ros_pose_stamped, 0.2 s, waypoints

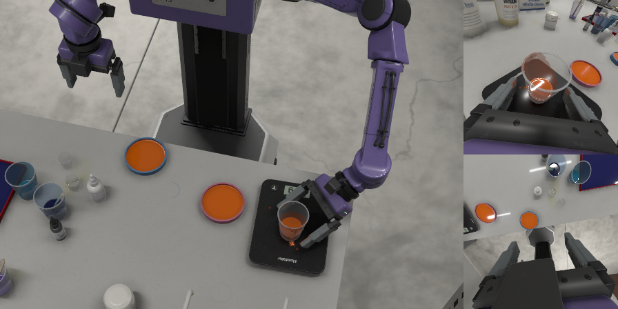R 534 -80 300, 0 0 -100, 0 -100 0, 94. L 624 377 50, 54 -64 -54, -76 -65 0, 94. Camera 1302 386 1359, -53 -12 -84, -23 97 1
right_pose: {position: {x: 0.5336, y: -0.0804, z: 0.2998}, orientation: {x: -1.000, y: 0.000, z: 0.000, w: 0.000}}
right_gripper: {position: 0.0940}
left_pose: {position: {x: 0.6242, y: 0.3768, z: 0.0501}, orientation: {x: 0.796, y: -0.368, z: 0.435, w: 0.203}}
left_gripper: {position: 0.0936}

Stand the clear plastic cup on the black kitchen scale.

right_pose: {position: {x: 0.5332, y: -0.0803, z: 0.3000}, orientation: {x: -1.000, y: 0.000, z: 0.000, w: 0.000}}
left_pose: {position: {x: 0.6028, y: 0.4033, z: 0.0764}, orientation: {x: 0.796, y: -0.368, z: 0.436, w: 0.204}}
